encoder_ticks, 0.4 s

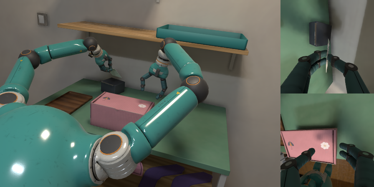R joints 149 60 -88 72 124 -95 127, 579 -113 196, -2 24 -97, 18 -95 -24, 64, tips 0 -41 146, 12 40 147, -12 40 147. L joints 135 72 -78 82 -104 68 42, 749 244 200, 72 -3 -69, 69 -2 72, 0, tips 0 7 145, 12 -5 146, -12 -6 145. Torso joints 277. Base. Camera -338 -497 595, 83 40 -38, 46 -88 9
3739,2729,1052,2868,3463,966,3496,64,0,-41,146,12,40,147,-12,40,147,3585,2867,1161,2982,867,2817,2531,0,0,7,145,12,-5,146,-12,-6,145,277,0,0,2048

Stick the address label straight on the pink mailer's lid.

3739,2729,1052,2868,3463,966,3496,64,0,-41,146,12,40,147,-12,41,147,3654,2838,1176,3154,825,2965,2755,0,0,-10,136,12,7,140,-12,4,141,277,0,0,2048
